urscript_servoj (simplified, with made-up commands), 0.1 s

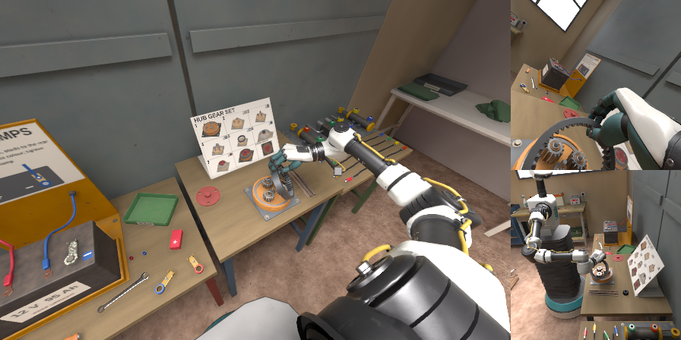R joints 8 67 85 140 -68 -82, 452 -374 154, 29 55 -78, 38 69 62, 9, tips 15 31 125, 23 54 124, 5 55 125, -10 43 55, -22 42 50. Torso joints 293. Base. Camera 100 -51 648, 57 -39 -72, -53 -85 4
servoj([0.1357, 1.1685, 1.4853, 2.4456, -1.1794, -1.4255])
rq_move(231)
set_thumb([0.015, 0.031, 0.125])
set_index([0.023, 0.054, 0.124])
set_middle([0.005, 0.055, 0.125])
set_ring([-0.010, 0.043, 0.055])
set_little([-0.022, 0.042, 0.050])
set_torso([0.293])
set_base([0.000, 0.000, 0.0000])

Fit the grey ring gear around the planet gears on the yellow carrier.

servoj([0.1848, 1.0918, 1.5911, 2.1639, -1.1601, -1.2303])
rq_move(255)
set_thumb([0.018, 0.065, 0.110])
set_index([0.022, 0.048, 0.122])
set_middle([0.005, 0.048, 0.122])
set_little([-0.022, 0.042, 0.051])
set_base([0.000, 0.000, -0.0001])
